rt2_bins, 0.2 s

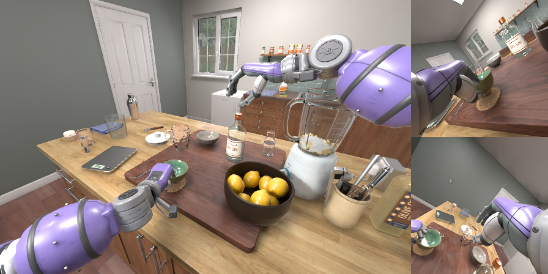R 634 -72 378, 33 46 -83, 47 68 56, 34, tips 15 22 125, 21 71 125, 4 71 125, -12 72 122. L 595 141 88, 58 -4 -81, -81 6 -58, 0, tips 16 -40 123, 22 -55 125, 3 -53 125, -12 -59 121. Head 2 26. Camera 160 3 479, 90 3 -44, 4 -100 0

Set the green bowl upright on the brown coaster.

0 128 128 128 128 128 128 165 128 128 128 128 128 128 128 128 128 128 128 128 128 128 120 128 128 128 255 128 128 128 128 128 128 128 128 128 128 128 128 128 128
